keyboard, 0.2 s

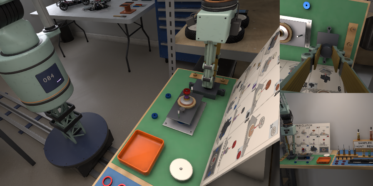R 188 408 517, 0 100 0, 52 0 86, 34. Camera 475, -10 65 76, 99 15 0

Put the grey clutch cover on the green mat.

> f2 x34
